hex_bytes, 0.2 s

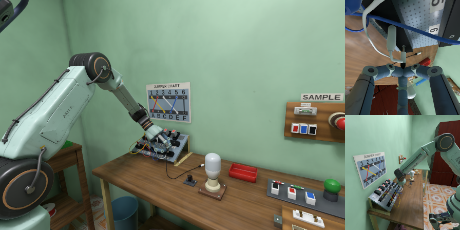R -39 330 766, 62 75 -24, 78 -63 2, 0, tips 0 -6 134, 6 5 134, -6 4 133. Base. Camera 418, -1 19 98, 100 5 0

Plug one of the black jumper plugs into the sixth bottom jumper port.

84C7E379C800800800FEA8007F380D80D8078137ED80D813800800800
